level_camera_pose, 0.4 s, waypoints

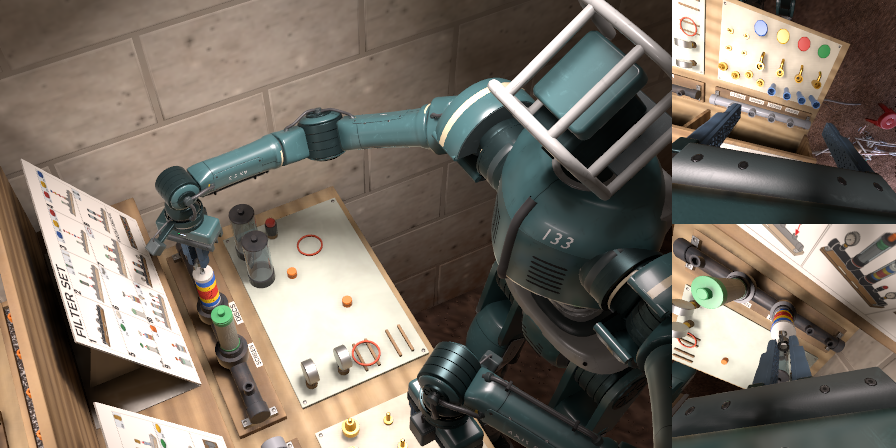R -333 1302 966, 0 100 0, -94 0 35, 15. L 90 1117 491, 0 100 0, 48 0 -88, 110. Base. Camera 1530, -4 78 62, 100 5 0
R417826491500600500406500535015 L523779373500600500548500412110 B500500500

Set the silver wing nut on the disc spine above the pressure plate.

R417828492500600499405500532012 L522779373
